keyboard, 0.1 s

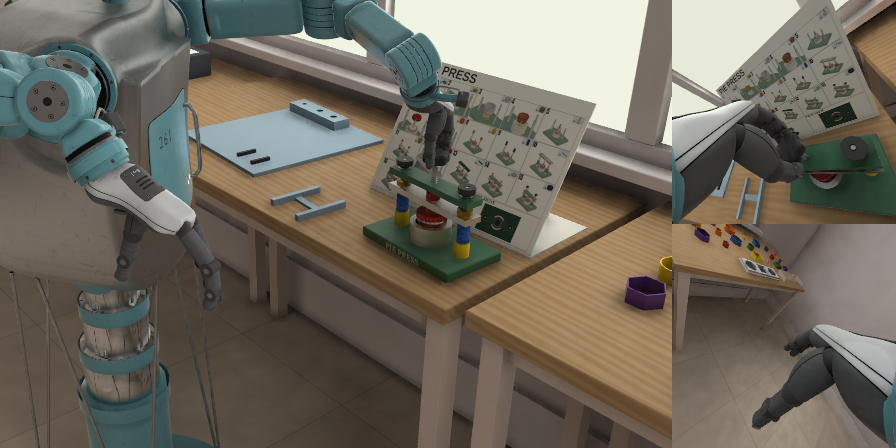R -179 452 767, 0 100 0, 92 0 -39, 96, tips 15 -12 123, 21 106 124, 4 106 125. L 182 522 1337, 1 100 2, -40 2 -92, 43, tips 15 -18 125, 24 -76 126, 7 -75 126. Base. Camera 710, 1 44 90, 100 -1 0

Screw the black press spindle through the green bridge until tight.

L> x16 thumb 0 -4 -1 index 0 5 -1 middle 0 3 -1
